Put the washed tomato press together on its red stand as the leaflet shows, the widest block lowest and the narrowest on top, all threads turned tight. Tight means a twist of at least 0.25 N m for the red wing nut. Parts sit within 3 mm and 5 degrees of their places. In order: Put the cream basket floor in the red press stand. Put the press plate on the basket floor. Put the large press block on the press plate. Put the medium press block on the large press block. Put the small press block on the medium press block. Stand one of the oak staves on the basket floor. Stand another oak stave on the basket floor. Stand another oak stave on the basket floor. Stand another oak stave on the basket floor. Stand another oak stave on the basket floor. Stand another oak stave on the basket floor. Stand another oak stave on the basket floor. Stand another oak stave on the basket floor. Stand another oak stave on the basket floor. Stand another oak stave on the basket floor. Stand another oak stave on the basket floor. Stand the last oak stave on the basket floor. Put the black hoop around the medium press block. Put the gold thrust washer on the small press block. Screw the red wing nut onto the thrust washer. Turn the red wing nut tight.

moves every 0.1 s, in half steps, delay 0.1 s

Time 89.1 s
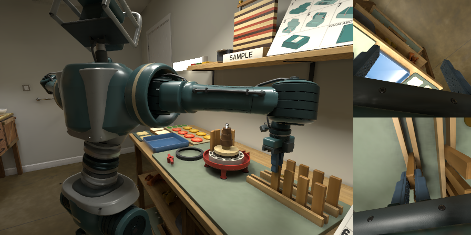C511 R589582409500600501590499544011e557511342 L403527514500600500418500557110e336500495

R500454502
R496434504500502500500
R478418507500504500500
R457410512500508500500
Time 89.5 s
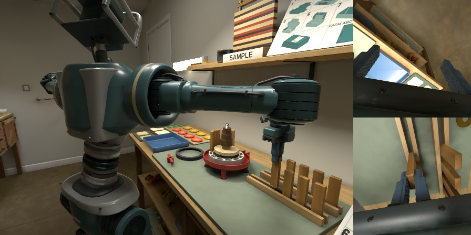C511 R588571409501600501590499543011e556510341 L403527514500600500418500557110e336500495

R441418524500514500500
R430436537498520500500
R421458559498524502500
R417474577500526502500e528486557 Le500500498
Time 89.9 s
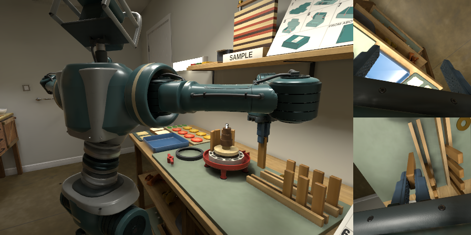C511 R575555415501600501595498532011e556508341 L403527514500600500418500557110e336500495

R416488587500526500500e529480571
R420494591500526500500
R422500593502526500500
R422500593502528500500
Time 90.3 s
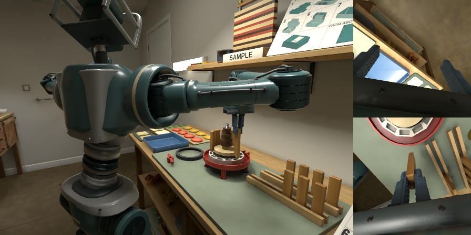C511 R557552434501600500599499514011e562505356 L403527514500600500418500557110e336501495

R426500595500528502500
R434500597502524502500
R452504594502518500500e496484604
R471508583500514500500e492490586
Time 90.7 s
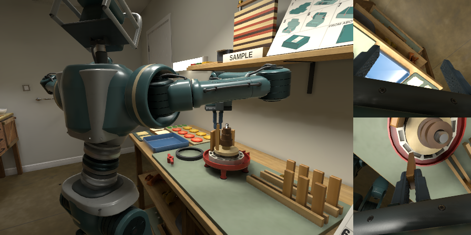C511 R542552454500600501600500495011e565502379 L403527514500600500418500557110e336501495

R486520559502508500500e491502562
R495534534502504500500
R499534514
R502524504
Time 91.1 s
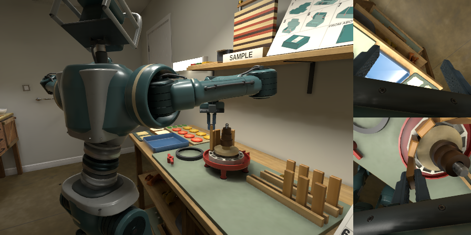C511 R538557466500600501599500489011e564502394 L403527514500600500418500557110e336501495

R500514500
hold
hold
hold
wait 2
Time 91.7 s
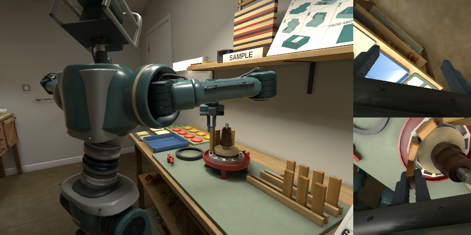C511 R538560466500600501599500490011e564504394 L403527514500600500418500557110e336501495

R502504498
R502510498
R500514500
R500512500
R500510500
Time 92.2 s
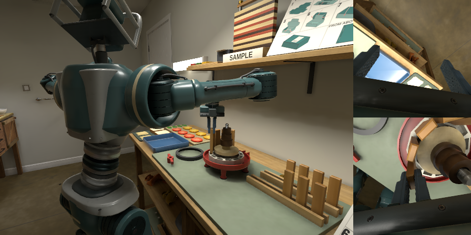C511 R539562466500600501599500490011e564504394 L403527514500600500418500557110e336501495

R500510500
R500510500
R500510500
R500510500
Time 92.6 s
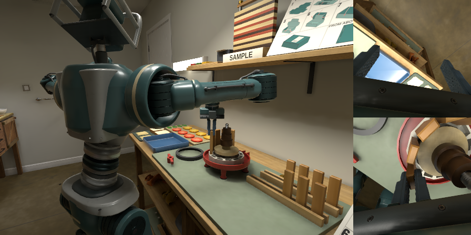C511 R539564466500600501599500490011e564505394 L403527514500600500418500557110e336501495

R500510500
R500510500
R500510500
R500510500
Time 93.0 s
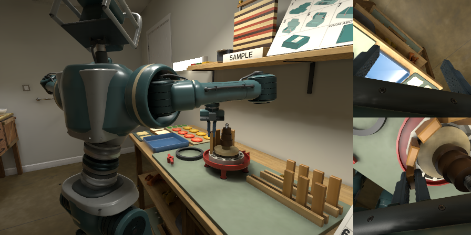C511 R539566466500600501599500490011e564506394 L403527514500600500418500557110e336501495

hold
hold
R500502500500500500513
hold
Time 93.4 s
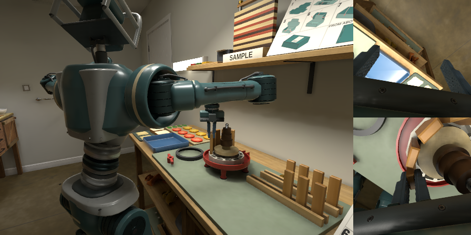C511 R539567466500600501599500490011e564507394 L403527514500600500418500557110e336501495

R500502500
hold
R500498500
R500488500
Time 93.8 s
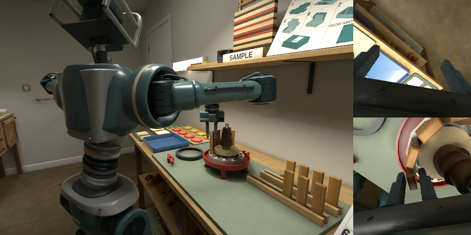C511 R539568466500600501599500490024e564507394 L403527514500600500418500557110e336501495

R500474500500500500506
R502454496
R508440488
R525438467500496500500
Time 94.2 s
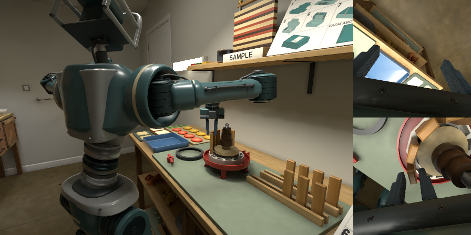C511 R539562465500600501599500490024e564505393 L403527514500600500418500557110e336501495

R542446442500490500500
R563466423500482500500
R578484417500478500500
R589506424498474500500e496506414
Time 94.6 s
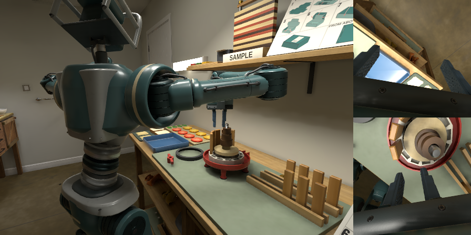C511 R548551454500600502600500497030e565502380 L403527514500600500418500557110e336501495

R595520432498472500500
R601530440500472500500
R602536442500474500500
R600540444498472500500
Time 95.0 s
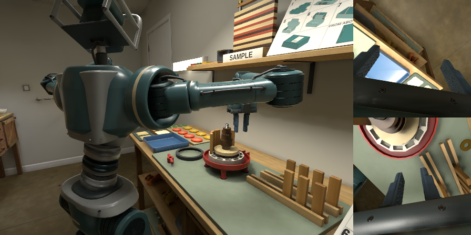C511 R568554439500600501599500517030e564505363 L403527514500600500418500557110e337501495

R602540446498472498500
R602540446500474498500e495506480
R598540446500476498500e497500488
R588534454500482500500e500504498
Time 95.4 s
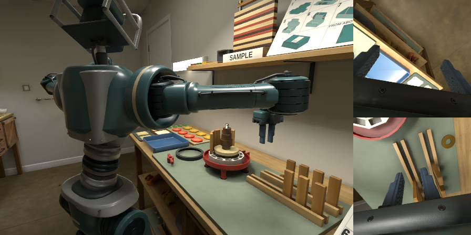C511 R590563428500600501593500536030e562508357 L403527514500600500418500557110e337501495

R574530461500488500500
R551520474
R531512485
R514504495
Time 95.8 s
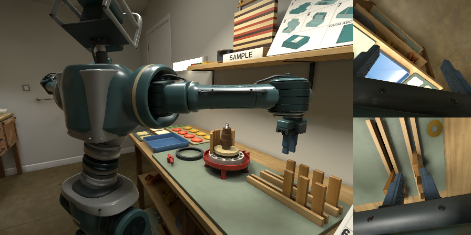C511 R607569419500600501590500544030e563509357 L403527514500600500418500557110e336501495

hold
hold
hold
R500514502
R500530502
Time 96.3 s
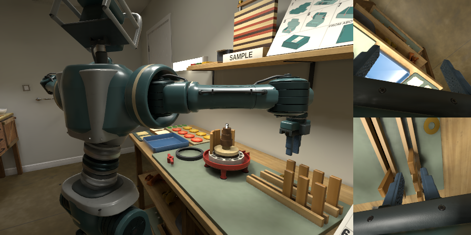C511 R608570418500600501590499544030e563509358 L403527514500600500418500557110e336501495

R498548500
R500554500
R500544500
R500528500500500498470
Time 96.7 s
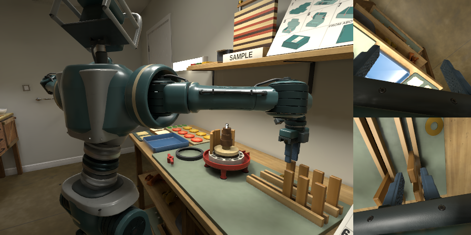C511 R608577419500600501590499544030e563511359 L403527514500600500418500557110e336501495

R500514500
hold
hold
hold
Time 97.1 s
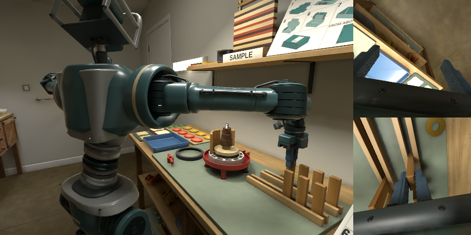C511 R608583419501600501590499544012e563512359 L403527514500600500418500557110e336501495

hold
R500496500
R500486500
R500472500
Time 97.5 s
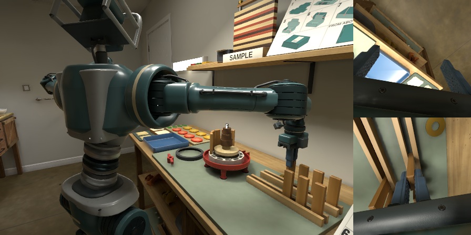C511 R608582419501600501590499544011e563512359 L403527514500600500418500557110e336501495

R498452502
R494436508
R479432531
R464438559
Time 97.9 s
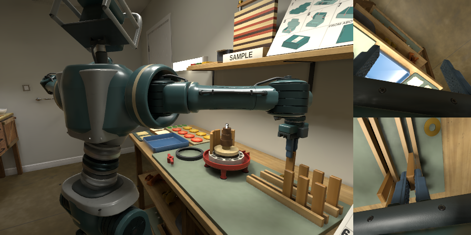C511 R607571420501600501590498544011e563510358 L403527514500600500418500557110e336501495

R449446582500502500500e508478542
R440454594
R434456599500502502500
R434460601500502502500
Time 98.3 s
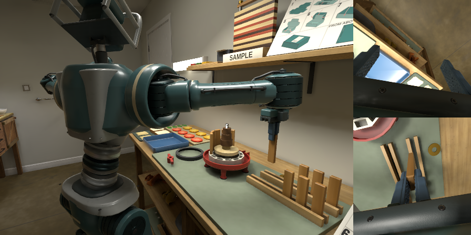C511 R596560438501600501590499543011e564506366 L403527514500600500418500557110e336501495

R434464603500502500500
R434472601500502500500
R438484598
R444498588502502500500
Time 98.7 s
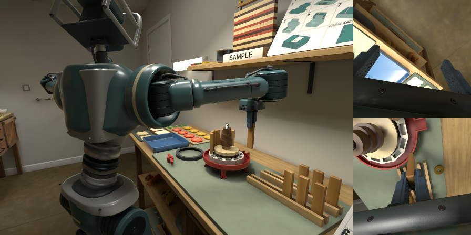C511 R581552459501600500591499542011e565503383 L403527514500600500418500557110e336501495

R457520562
R474534537
R489536516
R498528504
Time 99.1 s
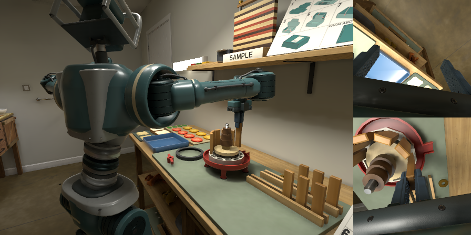C511 R573556471501600501591499541011e563504395 L403527514500600500418500557110e336501495

R500514500
R502504500
hold
hold
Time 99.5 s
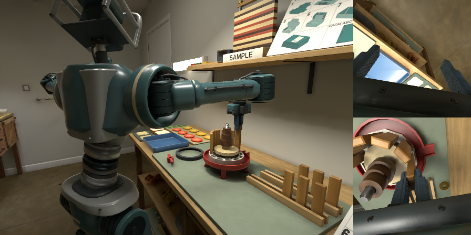C511 R573560472501600501591499541011e563506396 L403527514500600500418500557110e336501495

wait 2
R500502500
R500506500500502500500
R500512498
R500512498e500496498
R500510500
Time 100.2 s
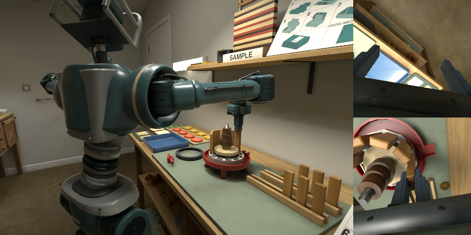C511 R573561472501600501591499540011e563506396 L403527514500600500418500557110e336501495

R500508502
R500510500
R500510500
R500510500
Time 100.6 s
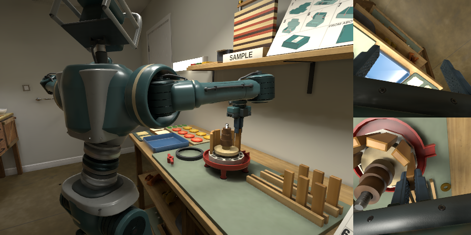C511 R573563472501600501591499540011e563506396 L403527514500600500418500557110e336501495

R500510500
R500510500
R500510500
R500510500
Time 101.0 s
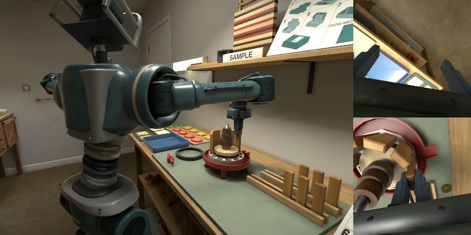C511 R573565472501600501591499540011e563507396 L403527514500600500418500557110e336501495

R500508500
hold
R500502500
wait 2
R500502500498500500513
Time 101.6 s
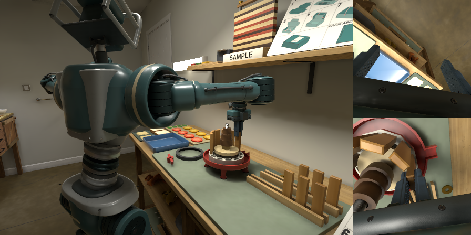C511 R573567472501600501591499540011e563508396 L403527514500600500418500557110e336501495

hold
hold
hold
R500494500
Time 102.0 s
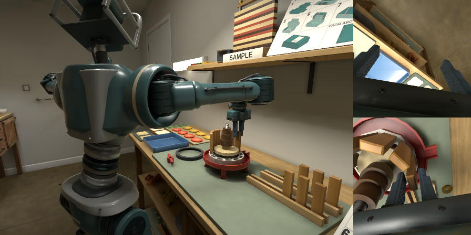C511 R573568472501600500591499540024e563508396 L403527514500600500418500557110e336501495

R500482500
R500466498502500500506
R502448494
R507442478
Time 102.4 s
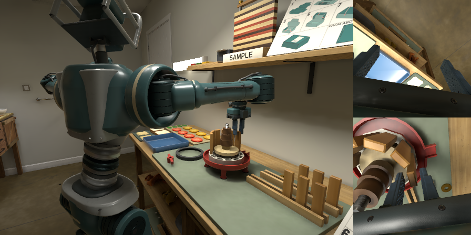C511 R573564471501600501591499541030e563506396 L403527514500600500418500557110e336501495

R514452449
R523472419
R530494395500498502500
R533512383498496502500
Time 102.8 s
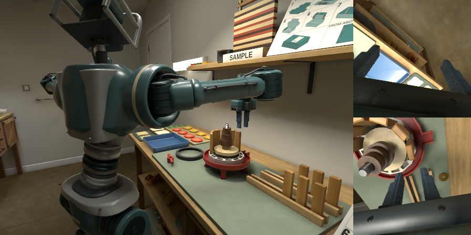C511 R576554461501600501591499540030e565503385 L403527514500600500418500557110e336501495

R533524381
R533530381500498500500
R533534383500498500500
R533534383498498500500
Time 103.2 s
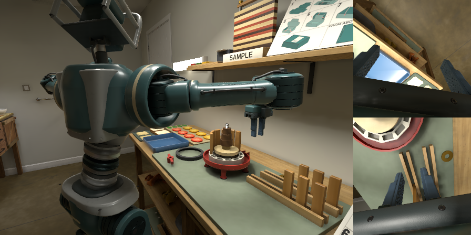C511 R584558436501600501591499542030e564507362 L403527514500600500418500557110e336501495

R533536385498496500500
R533534389
R528530401
R523522421
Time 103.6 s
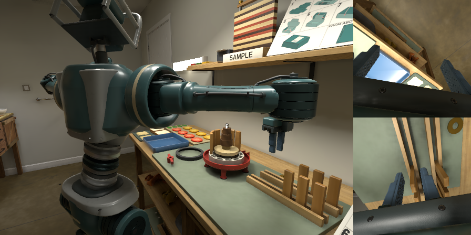C511 R591566411501600501590499544030e557509343 L403527514500600500418500557110e336501495

R516516447
R509510470
R502504488
R500500496500500500500
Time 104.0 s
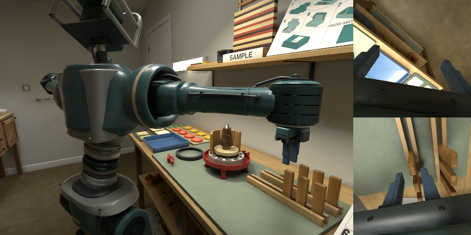C511 R595570398501600501590499544030e552510335 L403527514500600500418500557110e336501495

hold
hold
R500514502
R500530502
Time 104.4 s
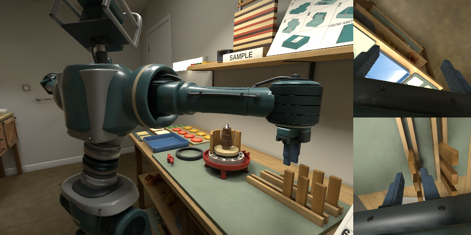C511 R595570398501600501590499544030e552510335 L403527514500600500418500557110e336501495

R500548500
R500554500
R500544500
R500528500500500500470
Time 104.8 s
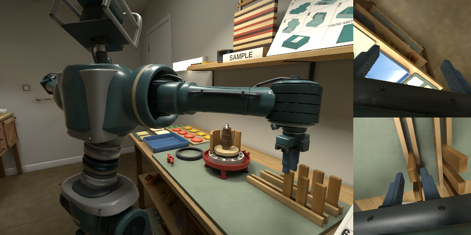C511 R595579398501600501590499544030e553510336 L403527514500600500418500557110e336501495

R500514500
R500504500
hold
hold
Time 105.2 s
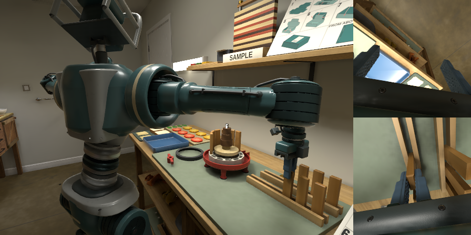C511 R595583398501600501590499544012e553511337 L403527514500600500418500557110e336501495

hold
R500496500
R500486500
R500472500
R498450502
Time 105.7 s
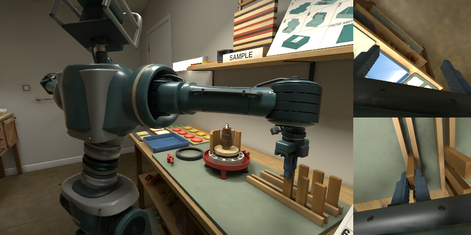C511 R595582398501600501590499544011e553511336 L403527514500600500418500557110e336501495

R492434510
R473430531
R450436556
R433444575500502500500
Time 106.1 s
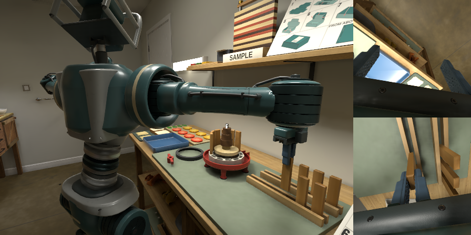C511 R592569401501600501590499544011e553510336 L403527514500600500418500557110e336501495

R422452587
R418456591e530486555 Le500500498
R418458591500502502500
R418456591
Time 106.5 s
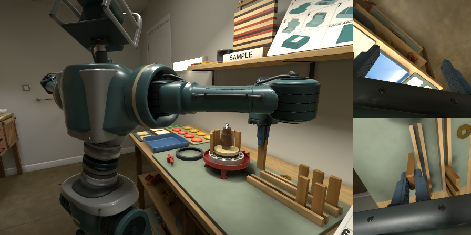C511 R576558418501600501590499544011e558508345 L403527514500600500418500557110e336501495

R416462591500502500500
R416470593500502500500e524478593
R416482593e518478597
R418504591502502502500e510482600
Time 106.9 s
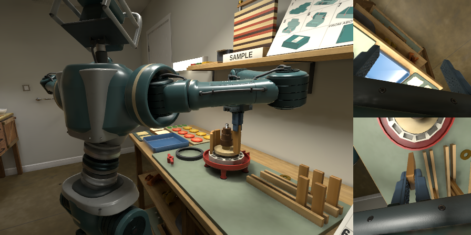C511 R558550438501600500591499542011e564504363 L403527514500600500418500557110e336500495

R424524583
R445538560500502500500
R469546535
R485540515
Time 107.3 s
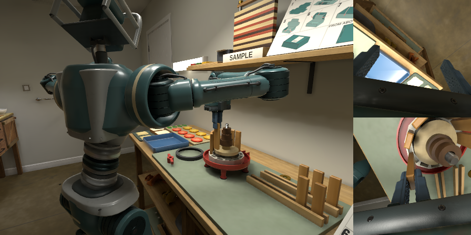C511 R542553455501600500591499541011e565502383 L403527514500600500418500557110e336501495

R496530504
R500516500
hold
hold
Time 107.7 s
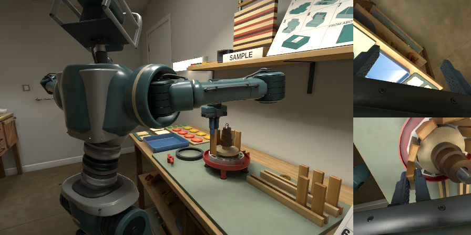C511 R540560457501600500591499541011e565505385 L403527514500600500418500557110e336501495

hold
hold
R502500498
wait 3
R500502500
R500506500
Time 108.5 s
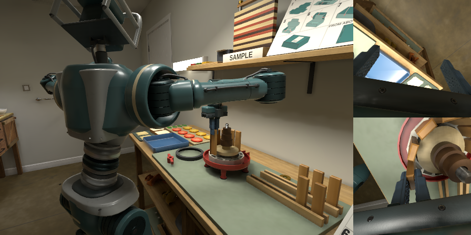C511 R540560457501600501591499541011e565505385 L403527514500600500418500557110e336501495

R500510502
R500512502
R500512500
R500510500
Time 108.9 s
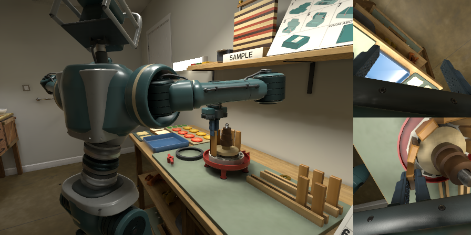C511 R540562457500600500591499541011e565506385 L403527514500600500418500557110e336501495

R500510500
R500510500
R500510500
R500510500
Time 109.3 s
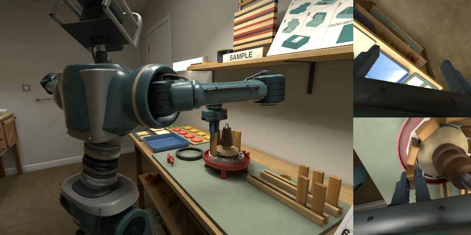C511 R540564457501600501591499541011e565506385 L403527514500600500418500557110e336501495

R500510500
R500510500
R500510500
R500510500
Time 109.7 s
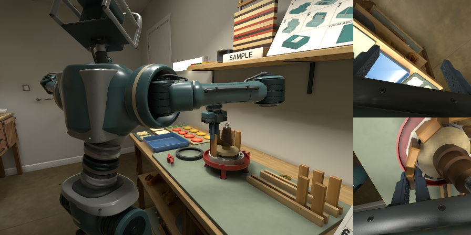C511 R540566457500600501591499541011e565507385 L403527514500600500418500557110e336501495

hold
hold
R500502500500500500513
hold
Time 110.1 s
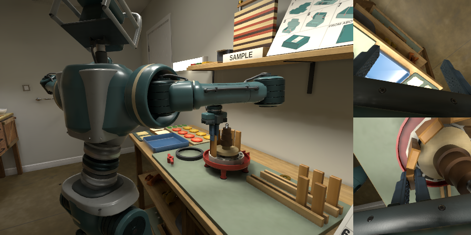C511 R540567457501600501591499541011e565508385 L403527514500600500418500557110e336501495

hold
hold
hold
R500492500
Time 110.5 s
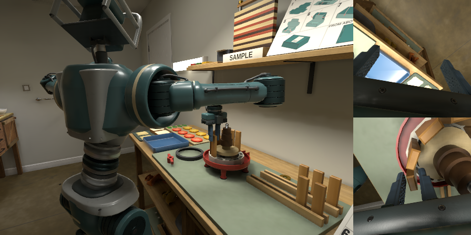C511 R540568457501600501591499541024e565508385 L403527514500600500418500557110e336501495

R500478500500500500506
R502460498
R506444496
R527446481
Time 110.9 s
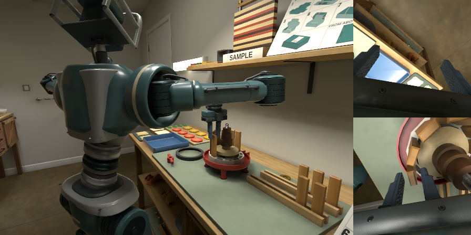C511 R540563457501600501591499541030e565506385 L403527514500600500418500557110e336501495

R554458464
R578476447e499490432
R595494436500498500500
R599510432
